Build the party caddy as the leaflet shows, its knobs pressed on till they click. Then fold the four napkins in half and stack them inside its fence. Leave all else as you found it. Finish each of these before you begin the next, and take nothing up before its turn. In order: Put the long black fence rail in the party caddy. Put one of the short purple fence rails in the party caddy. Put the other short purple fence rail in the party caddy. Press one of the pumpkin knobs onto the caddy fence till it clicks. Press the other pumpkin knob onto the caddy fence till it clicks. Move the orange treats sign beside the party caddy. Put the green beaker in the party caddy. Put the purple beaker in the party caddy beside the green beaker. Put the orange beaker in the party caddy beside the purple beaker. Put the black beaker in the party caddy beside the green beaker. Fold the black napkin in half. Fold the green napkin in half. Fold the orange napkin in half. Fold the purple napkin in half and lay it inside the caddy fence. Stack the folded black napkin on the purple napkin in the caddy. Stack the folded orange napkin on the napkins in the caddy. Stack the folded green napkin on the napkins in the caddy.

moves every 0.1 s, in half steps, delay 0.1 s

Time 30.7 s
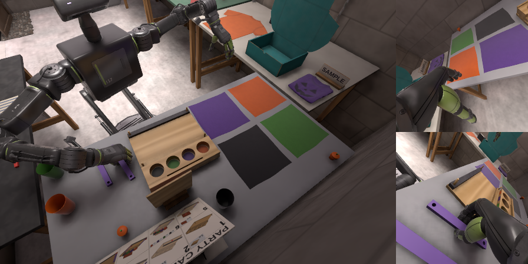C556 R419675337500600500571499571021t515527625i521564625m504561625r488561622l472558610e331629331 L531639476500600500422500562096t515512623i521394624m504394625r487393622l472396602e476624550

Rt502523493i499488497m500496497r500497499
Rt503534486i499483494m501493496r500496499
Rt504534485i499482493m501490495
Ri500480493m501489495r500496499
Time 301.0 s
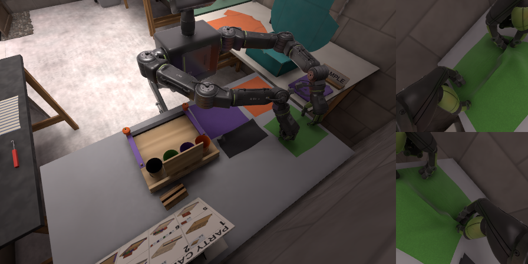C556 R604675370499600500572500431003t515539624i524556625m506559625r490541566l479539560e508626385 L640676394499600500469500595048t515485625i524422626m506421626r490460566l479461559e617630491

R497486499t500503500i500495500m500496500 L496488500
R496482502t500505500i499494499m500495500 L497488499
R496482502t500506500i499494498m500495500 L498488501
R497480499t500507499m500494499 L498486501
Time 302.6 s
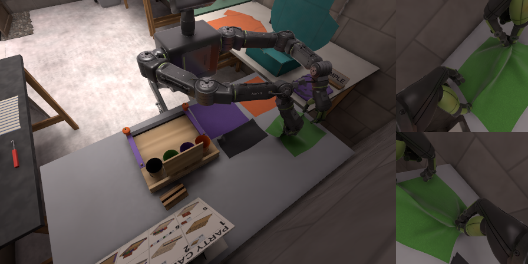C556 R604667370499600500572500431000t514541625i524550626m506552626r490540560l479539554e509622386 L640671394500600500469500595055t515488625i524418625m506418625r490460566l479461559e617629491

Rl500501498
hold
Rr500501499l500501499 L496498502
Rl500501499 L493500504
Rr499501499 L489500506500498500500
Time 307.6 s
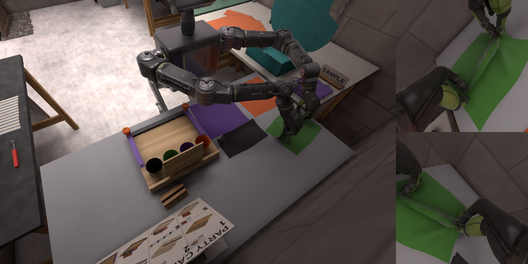C556 R604667370499600500572500431000t514541625i524549625m506552626r490543556l478541551e509622386 L634677401498600503464497593015t515470625i524442626m507436626r490460566l479461559e617630498

Lt500494499i500507499m500507499
Lt500494500i499508499m500505500
Lt500494500m500505500
Lt500494500m500505500
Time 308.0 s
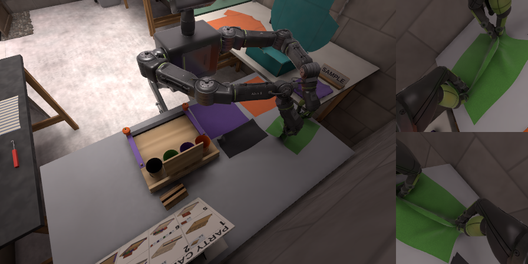C556 R604667370499600500572500431000t514541625i524549625m506552626r490543556l478541551e509622386 L634677401498600503464497593003t515465625i525448626m507445625r490460566l479461559e617630498

Lt500492499i499503499m500506500
Lt500496499m500506500
Lt500492498i499504499m499503499
Lt501486496i498507498m499505497r500500498l500500499
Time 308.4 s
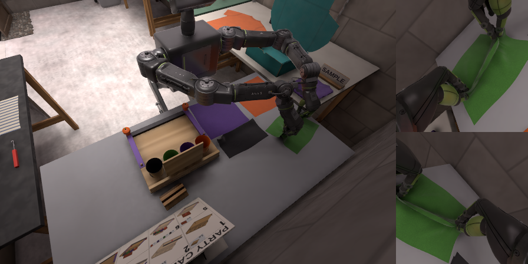C556 R604667370499600500572500431000t514541625i524549625m506552626r490543556l478541551e509622386 L634677400498600503464497593000t515464626i524449626m507449627r490460566l479461559e617630498

Lt501480493i497509496m499507495r500500497l500500497
Lt501479493i497510496l501500497
Lr500500497
Lr500500497l501499497
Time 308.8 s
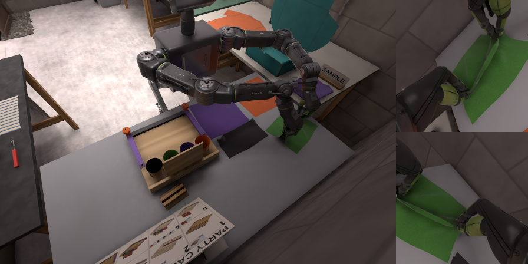C556 R604667370499600500572500431000t514541625i524550625m506552626r490543556l478541551e509622386 L634677400498600503464497593000t515463626i524450625m507449626r490460564l479461557e617630498

hold
Lr500500497
Lr500500497l500500498
Ll500500498
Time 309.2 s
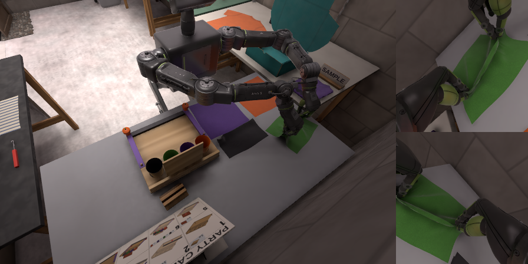C556 R604667370499600500572500431000t514541625i524550625m506552626r490543556l478541551e509622386 L634677400498600503463497593000t515462626i525450625m507449626r491460560l479460554e617630498

Lr499499497
Ll500499499
Ll500499499
Lr500499499l500499499
Ll500499499
Lr500498499
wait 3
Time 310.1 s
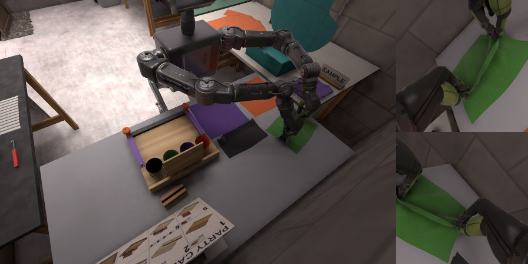C556 R604667370499600500572500431000t514541625i524550625m506553626r490543556l478541551e509622386 L634677400498600503463497593000t515462626i525450625m507449626r490457556l478458551e617630498

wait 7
R497496499 L498496501
R497494499499500498500 L499492498499502498500
R497488499497500499500 L503484496497504499500
R498484496496500497500 L503476494496504497500
R498482496495498496500 L506468490495504496500
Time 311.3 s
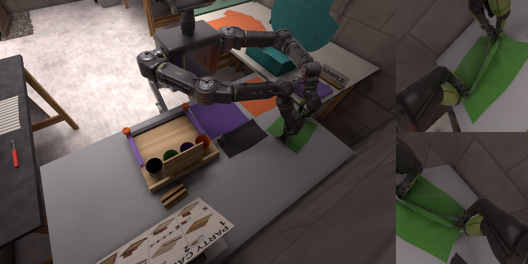C556 R604666370500600499572500431000t514541625i524549625m506552626r490543556l478541551e509622386 L634675400498600502465498594000t515462626i525450625m507449626r490457556l478458551e617630498

R500480496495498496500 L508462489493506495500
R500478496494498497500 L508460489493506495500m499508496
R500476496494498497500 L508460489493506495500
R499476494494500497500 L507460487493506495500
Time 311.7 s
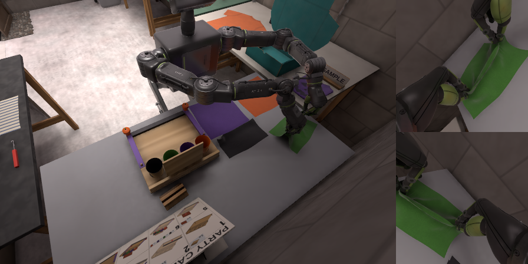C556 R605662368503600495573494432000t514541625i524549625m506552626r490543556l478541551e508620385 L636667397502600497469503595000t515462626i525451625m507449626r490457556l478458551e617629497

R499474494494500497500 L509460486493506495500m498508496
R500472496494498497500 L509460486493506495500
R501470493494498497500 L508458485493504495500
R501468493494500497500 L510458484493502495500
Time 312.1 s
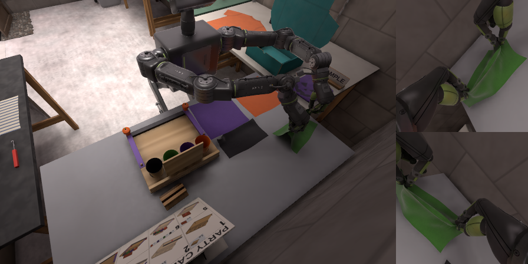C556 R606656367505599490573489433000t514541625i524549625m506552626r490543556l478541551e508618385 L639659394505599491473510596000t515462626i525451625m506449626r490457556l478458551e617627495

R501464493493500495500 L510460484493502495500
R501462493493500495500 L512462485493502495500
R501464493495500496500e502478508 L510462484494500497500
R500466496496500497500 L508464485494500497500
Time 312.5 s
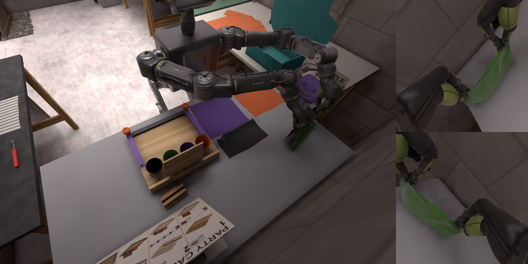C556 R607649365509599485573484433000t514541625i524549625m506552626r490543556l478541551e507615385 L642651390509599486475516595000t515462626i525451625m506449626r490457556l478458551e617626492

R500470496495500498500 L507470487
R499478498496500497500 L505478493496500497500
R497488499498500496500 L503488496
R495500503 L500500500
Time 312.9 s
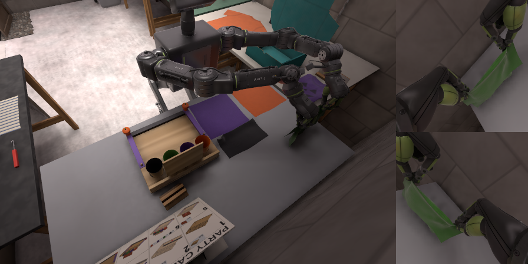C556 R607644364510598483573481434000t514541625i524549625m506552626r490543556l478541551e508611386 L643646387510598483475519595000t515462626i525451625m506449626r490457556l478458551e617625489

R494512505 L496510505499500498500
R491522509 L492520511e499504521
R489526513 L489526514e500504522
R485528519 L487528518
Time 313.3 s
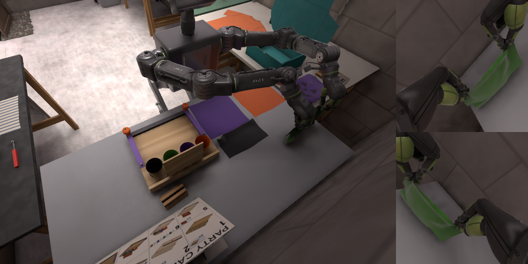C556 R607647365511598483572480434000t514541625i524549625m506552626r490543556l478541551e507613385 L643649388511598483475519595000t515462626i525451625m506449626r490457556l478458551e617625491

R482528523 L486528521
R482528523 L483528524
R482526525 L483526524
R482524525 L484524526
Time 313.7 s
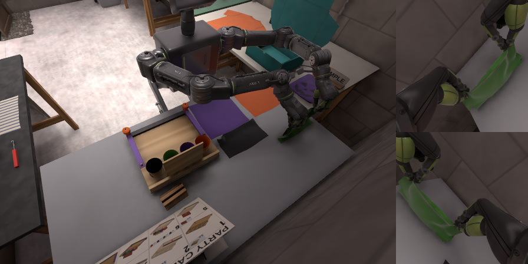C556 R604654370511598482572480434000t514541625i524549625m506552626r490543556l478541551e504615381 L640656393511598483475520595000t515462626i525451625m506449626r490457556l478458551e617627497

R482524525 L483522524
R482526525 L482524525
R482526525 L483526527
R482524525e495504496 L483524527
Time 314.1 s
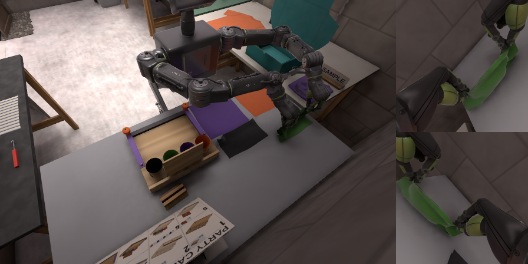C556 R600660375511598482572480434000t514541625i524549625m506552626r490543556l478541551e503618379 L637662398511598483475520595000t515462626i525451625m506449626r490457556l478458551e616628503

R482522525 L484522526
R482520525e501518497 L485520523
R483520524e501528497 L484520522
R484518522e498528496 L484518522
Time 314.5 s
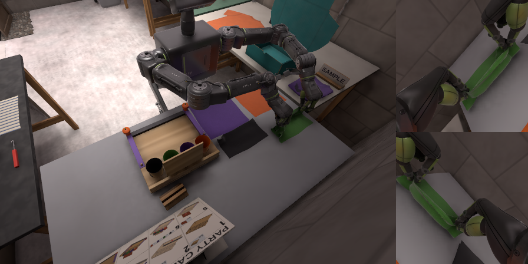C556 R597665381511598482572480434000t514541625i524550625m506552626r490543556l478541551e501620378 L634667403511598483475520595000t515462626i525451625m506449626r490457556l478458551e615629510

R485516519e499514498 L486516521
R487514518e500510500 L488514520
R487514518500498500500e503508501 L487514518
R487514518 L488514520
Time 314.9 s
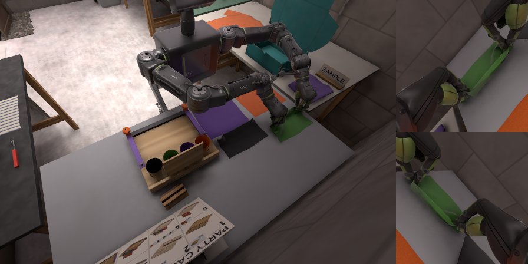C556 R595669385511598482572480434000t514541625i524550625m506552626r490543556l478541551e501624377 L631671408511598483475520595000t515462626i525451625m506449626r490457556l478458551e614629514

R485512519 L487512518
R486512521 L488512520
R485510519e501518502 L487510518e495500512
R487506518e501526502 L489506517
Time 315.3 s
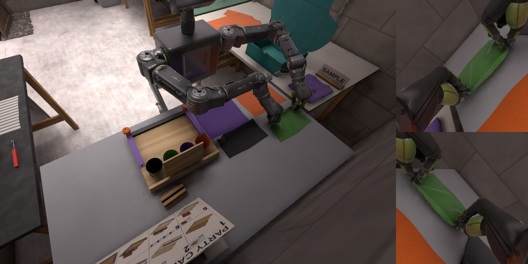C556 R592672389511598482573480434000t514541625i524549625m506552626r490543556l478541551e501625376 L629674412511598483475520595000t515462626i525451625m506449626r490457556l478458551e612629518

R489504513e501524502 L489504514
R493502508 L492502511
R494502505 L494502505
hold
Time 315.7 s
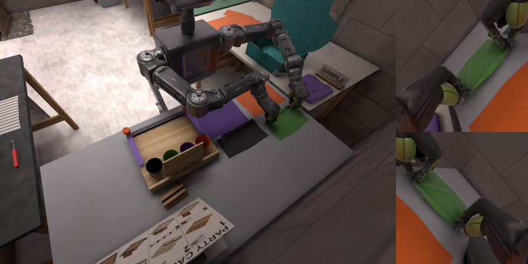C556 R591674391511598482573480434000t514541625i524550625m506552626r490543556l478541551e500630376 L627676414511598483475520595000t515462626i525451625m506449626r490457556l478458551e611628521

hold
L498498501
hold
Rt502518494i497493497m499492496
Rt502511496i498498499m499497497r500499502l500499501 Lt501487495i498503498m500503497r500501502l500501501
Rt501497499i500510501m500506499r500498507l501498506 Lt501500498i500490502m500493499r500501504l501502505
Rt501487499i500512499m500512499r500498506l501498505 Lt500509499i500486501m500487500r500502508
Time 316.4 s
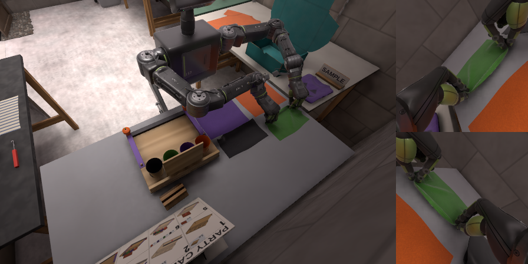C556 R590674391511598482573480434000t514542625i524551626m506553626r490542556l478541551e500630376 L627676414511598483475520595000t515462626i525451625m506449626r490458556l478458551e611628521

Rt500485500i500514500m501512500 L498496501t501510499i501483500m500486500l501501507
Ri500509499m500508500r500500502l500500502 Lt500510500i499486499m500491500
Rt500495500i500504500r500500502 Lt500504500i499494499r500500502
Rt500499500l500500502 Lr500500502
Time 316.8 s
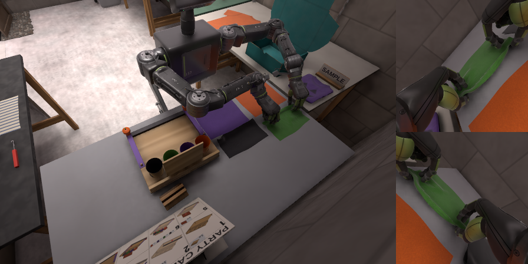C556 R590674391511598482573480434021t515529624i524565626m506565625r490540562l478539556e500630376 L627676414511598483475519595021t515471624i525435626m506435625r490460564l479461558e611628522

R498496501r500500502
Rr500500502l501500502 Li500501500
hold
Rr500500501
R498496501
L496496502
L496494502
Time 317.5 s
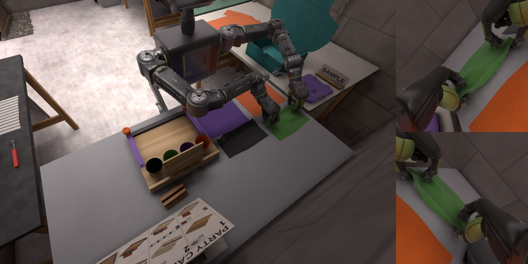C556 R591673391511598482573480434023t515528624i524566625m506566625r490540566l479539559e500629376 L627676414511598483475519595023t515472624i524434626m506434625r490460566l479460559e611628522

R498492501503502501500 L498492501503498501500
R498490501506502503500 L497490499506498503500
R497486499510502506500 L497486499510498506500
R497484499513502507500t500494500i500506500m500506500 L498482501513498507500t500506500i500494500m500494500
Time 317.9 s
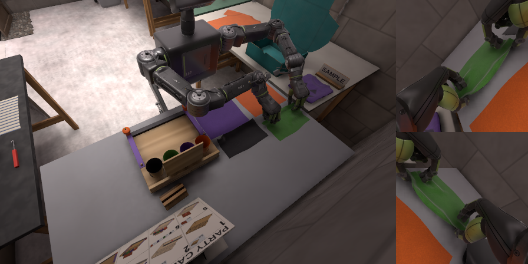C556 R591672392509599485572484433023t515528624i524566625m506566625r490540566l479539559e501629377 L627674414509599486474516595023t515472624i524434626m506434625r490460566l479460559e611628521

R497480499515502508500t500482500i500518500m500518500 L498480501514498509500t500518500i500482500m500482500
R497480499516502510500t500477500i500522500m500522501 L497480499516498510500t500523500i500477500m500478500
R497480499516504510500m500517500e507482505 L497480499516498510500
R497482499516504510500m500508500e508476507 L497480499514498511500m500492500e507502483
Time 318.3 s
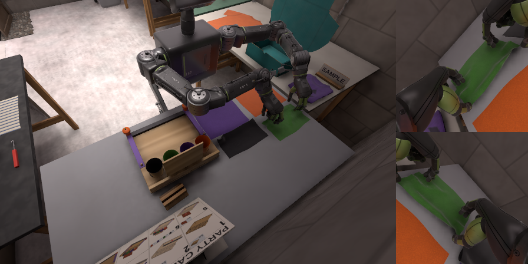C556 R590669392502600497572496431060t515510625i524585626m506585626r490540566l479539559e501628377 L627671415502600497472504596060t515490625i524415626m506415625r490460566l479460559e613628516

R497484499511502508500e505478506 L498484501511498508500e508498480
R498488501506500503500e502484504 L498488501508498503500
Re505490504
hold
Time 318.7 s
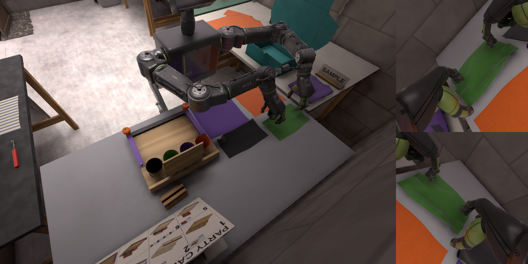C556 R590666392497600504571505430070t515504624i524589625m506589625r490540566l479539559e502623378 L627668415498600504470495595070t515496624i524411626m506411625r490460566l479460559e614627512

L498496501500500500500
R498496501500500500500 L497494499
hold
hold
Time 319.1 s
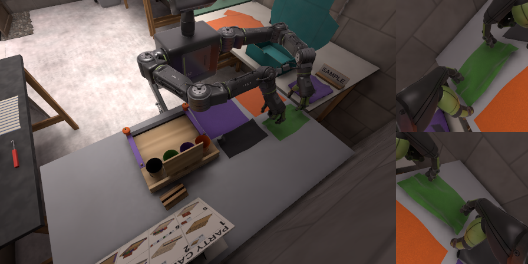C556 R590666392497600504571505430070t515504624i524589625m506589625r490540566l479539559e502623378 L626668415498600504470495595070t515496624i524411626m506411625r490460566l479460559e614628511

hold
R496498502 L497500504
R495500503 L497502508
R490504503 L498504513
R488508506 L495504516
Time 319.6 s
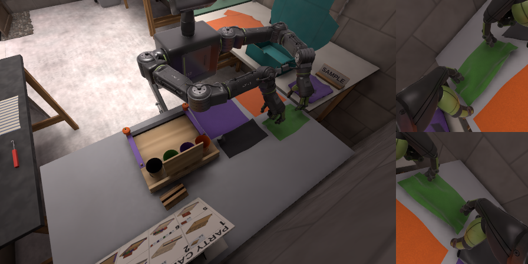C556 R590667392497600504571505430070t515504624i524589625m506589625r490540566l479539559e502623378 L626669416498600504470495595070t515496624i524411626m506411625r490460566l479460559e614628512

R488510506502500499500 L494508519
R488512506 L495510521501500502500
R487514505 L497510520
R489512506 L496508518
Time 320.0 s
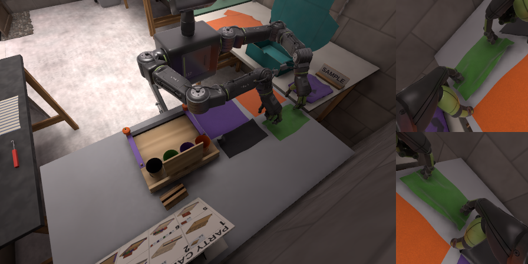C556 R588669394497600505571505430070t515504624i524589625m506589625r490540566l479539559e501624376 L626671420497600505470495595070t515496624i524411626m506411625r490460566l479460559e613628516

R493512504 L496510513
R495512503 L496512509
R496510502 L497512504
R498508501 L498510501
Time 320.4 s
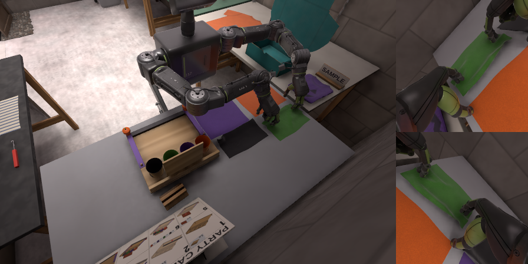C556 R586673394497600505571505430070t515504624i524589625m506589625r490540566l479539559e500626376 L625674422497600505470495595070t515496624i524411626m506411625r490460566l479460559e612628519

R498504501 L497506499
R498502501 L498504501
hold
L498498501
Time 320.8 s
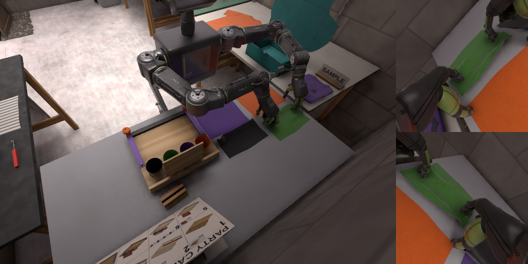C556 R587674394497600505571505430070t515504624i524589625m506589625r490540566l479539559e500627376 L626676422497600505470495595070t515496624i524411626m506411625r490460566l479460559e612628519

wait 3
R496498500 L497498499
R496500500 L497500499
hold
R496500502 L497500504
R497500506 L495500507
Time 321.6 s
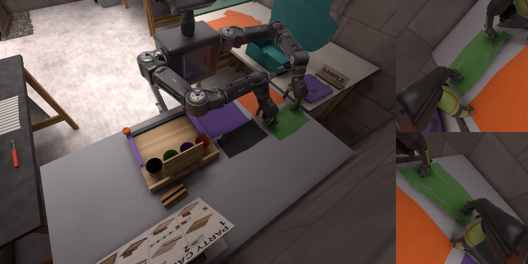C556 R586674394497600505571505430070t515504624i524589625m506589625r490540566l479539559e500627376 L626676422497600505470495595070t515496624i524411626m506411625r490460566l479460559e612629519

R496500509 L492500511
R496500509 L492498511
R495500507 L494498510
R493500508 L494500510
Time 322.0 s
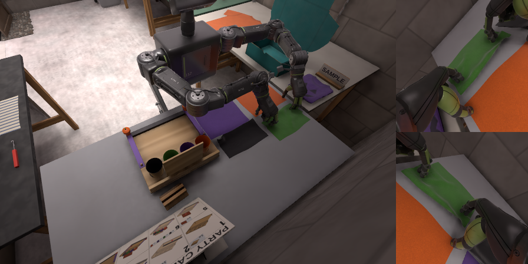C556 R586675396497600505571505430070t515504624i524589625m506589625r490540566l479539559e500628376 L625676424497600504470495595071t515496624i524411626m506410625r490460566l479460559e611628521

R493500508 L494500510m500502501
R494500510 L492498511
R496500509 L492498511
R496500509 L495500512
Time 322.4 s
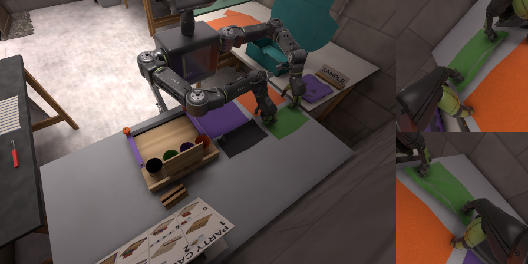C556 R585675397497600504571505430070t515504624i524589625m506590625r490540566l479539559e500628376 L624676426497600504470495595071t515496624i524411626m506410626r490460566l479460559e610628523

R494500510m500498500 L495500512m500502500
R494500510 L494500510
R494500510 L494500510
R496498509 L494498510m500503500
